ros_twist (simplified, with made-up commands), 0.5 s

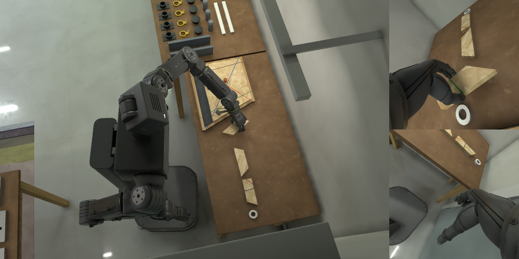R 130 -197 92, -32 0 -95, 95 0 -32, 81, tips 13 -10 103, 18 89 104, 3 90 105, -11 90 102, -24 88 86. L 446 254 68, -3 5 -100, -65 76 6, 43, tips 13 -11 105, 20 -67 105, 5 -67 105, -8 -34 48, -18 -34 43. Base. Camera 254 -398 1645, -2 38 -93, 100 -2 -3

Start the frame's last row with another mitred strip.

right_twist: {linear: {x: 0.001, y: 0.000, z: 0.000}, angular: {x: 0.00, y: 0.00, z: 0.00}}
right_gripper: {position: 0.081}
right_thumb: {thumb_x: 0.000, thumb_y: 0.000, thumb_z: 0.000}
right_index: {index_x: 0.000, index_y: 0.000, index_z: 0.000}
right_middle: {middle_x: 0.000, middle_y: 0.000, middle_z: 0.000}
right_ring: {ring_x: 0.000, ring_y: 0.000, ring_z: 0.000}
right_little: {little_x: 0.000, little_y: 0.000, little_z: 0.000}
left_twist: {linear: {x: -0.116, y: 0.070, z: 0.001}, angular: {x: 0.07, y: 0.01, z: -1.49}}
left_gripper: {position: 0.029}
left_thumb: {thumb_x: 0.000, thumb_y: 0.000, thumb_z: 0.000}
left_index: {index_x: 0.000, index_y: 0.000, index_z: 0.000}
left_middle: {middle_x: 0.000, middle_y: 0.000, middle_z: 0.000}
left_ring: {ring_x: -0.001, ring_y: -0.003, ring_z: -0.003}
left_little: {little_x: -0.001, little_y: -0.002, little_z: -0.002}
cmd_vel: {linear: {x: 0.000, y: 0.000}, angular: {z: 0.000}}
